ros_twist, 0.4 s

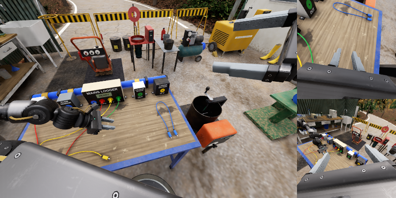R 390 -77 546, 41 87 -28, 87 -29 39, 110. L 348 293 108, 41 -56 -72, -80 -59 0, 33. Base. Head 16 48. Camera 126 22 634, 64 18 -74, 28 -96 0

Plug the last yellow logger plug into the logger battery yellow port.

right_twist: {linear: {x: 0.000, y: 0.000, z: 0.000}, angular: {x: 0.00, y: 0.00, z: 0.00}}
right_gripper: {position: 0.110}
left_twist: {linear: {x: -0.144, y: 0.051, z: -0.028}, angular: {x: 0.00, y: 0.00, z: -0.70}}
left_gripper: {position: 0.033}
cmd_vel: {linear: {x: 0.000, y: 0.000}, angular: {z: 0.000}}
head: {pan: 0.00, tilt: 0.00}
